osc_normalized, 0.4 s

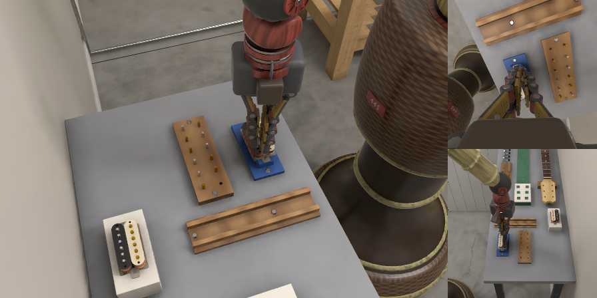R 523 78 80, 0 -1 -100, 94 -35 0, 3. Camera 751 464 644, -24 -55 -80, -92 40 0

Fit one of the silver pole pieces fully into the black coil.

[-0.006, -0.004, -0.011, 0.000, 0.000, 0.000, 1.00]
